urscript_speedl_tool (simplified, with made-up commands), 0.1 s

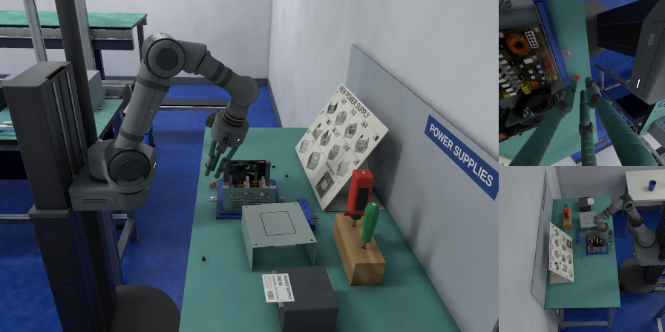R -96 620 1087, -31 93 17, -80 -16 -58, 22. Base. Camera 688, 1 48 88, 100 -3 0

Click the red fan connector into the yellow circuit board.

speedl(in_tool([0.021, -0.013, 0.079, 0.01, 0.02, -0.08]), a=5)
rq_move(211)
set_base([0.000, 0.000, 0.00])
